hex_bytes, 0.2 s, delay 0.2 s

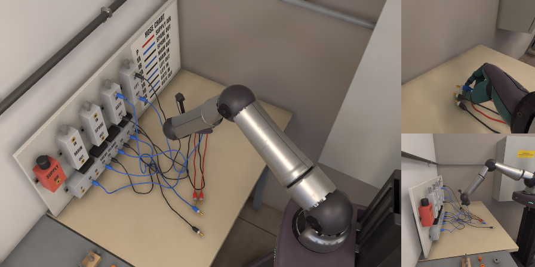R 6 1215 978, -7 73 68, 99 0 10, 2, tips 14 35 124, 16 59 125, 7 44 67, -10 41 60, -21 40 54. Base. Camera 1280, 0 80 59, 100 0 0

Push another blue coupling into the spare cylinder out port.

76C78F5C08DF806719FFF8048267F98057DA7F48018077F48018097F17FD8077F0800800800
